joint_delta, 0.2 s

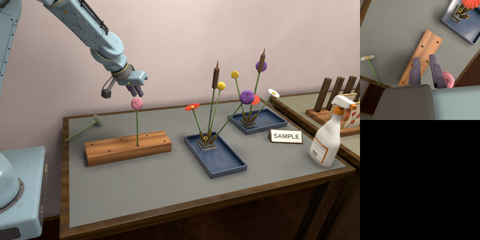R joints -17 18 14 121 -43 21 12, 502 219 217, 46 13 -88, 66 -71 24, 18. Torso joints 512. Base. Camera 330 -659 628, 32 80 -50, 94 -33 7

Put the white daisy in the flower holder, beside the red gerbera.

R470534540473494610527500 B500500500
